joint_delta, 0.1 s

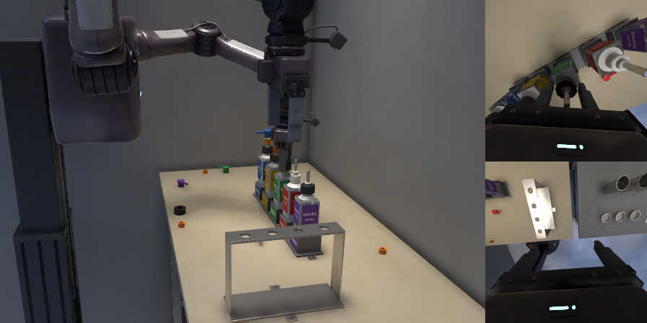R joints 5 136 3 114 -74 44 120, 376 -401 450, 0 0 -100, 0 -100 0, 110. L joints 96 27 -115 74 -71 11 -75, 569 179 188, 0 1 -100, -55 -84 0, 48. Torso joints 818. Base. Camera 131 -1174 634, 21 93 -29, 98 -22 1

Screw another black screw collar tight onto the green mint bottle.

L490501515492489493751500 B500500500
